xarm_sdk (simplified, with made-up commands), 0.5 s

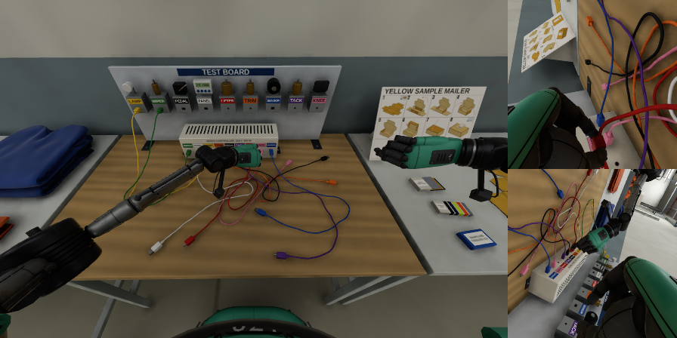R 492 -360 241, 88 29 -37, -34 94 -7, 12, tips 15 28 124, 15 66 125, 7 44 74, -10 40 66, -22 39 60. L 602 13 99, 78 0 -62, 1 100 1, 4, tips 15 -33 124, 16 -58 126, 7 -45 62, -10 -44 55, -22 -42 51. Base. Head 0 43. Camera 109 1 566, 69 0 -73, 0 -100 0
right.set_servo_cartesian([492.3, -360.1, 241.3, -169.1, 67.6, -150.1])
right.set_gripper_position(102)
right.move_thumb(15.1, 28.2, 123.7)
right.move_index(15.0, 65.9, 125.1)
right.move_middle(6.7, 43.6, 73.9)
right.move_ring(-9.8, 40.1, 65.7)
right.move_little(-21.7, 39.0, 59.6)
left.set_servo_cartesian([601.8, 13.3, 98.9, 178.9, 51.4, 178.6])
left.set_gripper_position(34)
left.move_thumb(15.5, -32.9, 124.0)
left.move_index(15.7, -58.3, 125.6)
left.move_middle(6.8, -45.2, 61.9)
left.move_ring(-10.2, -43.6, 55.2)
left.move_little(-21.8, -41.9, 50.5)
base.move(0.0, 0.0, 0.0)
head.move(0.0, 43.1)

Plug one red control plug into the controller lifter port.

right.set_servo_cartesian([492.5, -360.8, 241.1, -169.2, 67.6, -150.1])
right.set_gripper_position(101)
right.move_thumb(15.6, 28.2, 123.7)
right.move_index(14.9, 65.7, 125.1)
right.move_middle(6.7, 43.7, 74.1)
right.move_ring(-9.9, 40.2, 65.6)
right.move_little(-21.5, 38.9, 59.6)
left.set_servo_cartesian([658.2, 15.2, 61.5, 178.0, 51.3, 178.3])
left.set_gripper_position(0)
left.move_thumb(19.9, -62.9, 111.0)
left.move_index(21.7, -28.8, 110.2)
left.move_middle(6.8, -45.2, 62.8)
left.move_ring(-10.3, -43.7, 54.8)
left.move_little(-21.3, -41.9, 50.9)
base.move(-0.1, -0.1, 0.0)
